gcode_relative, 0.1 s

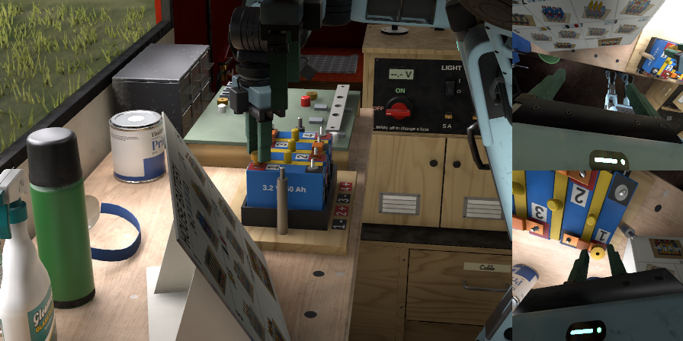R 457 84 151, 0 0 -100, -56 83 0, 33. L 375 339 345, 0 0 -100, 0 -100 0, 110. Base. Camera 228 1389 669, 16 -91 -39, -99 -17 -2

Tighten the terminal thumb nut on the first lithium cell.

T1 G91 G1 X0.0 Y0.0 Z0.0 A0.0 B-0.2 C7.6 S33.3
